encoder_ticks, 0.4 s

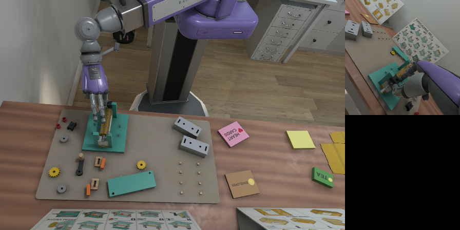R joints 68 80 54 41 -70 -85, 372 -464 108, 6 -2 -100, 99 10 6, 54, tips 28 39 122, 22 65 123, 4 150 97, -18 141 93, -17 29 64. Torso joints 697. Base. Camera 885 -458 766, -52 28 -81, 23 96 18
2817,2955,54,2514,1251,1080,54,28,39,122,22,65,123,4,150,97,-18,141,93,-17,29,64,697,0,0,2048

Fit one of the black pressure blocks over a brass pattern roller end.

2816,2943,56,2517,1261,1071,39,26,58,114,20,46,118,4,150,97,-18,141,93,-17,29,64,697,0,0,2048
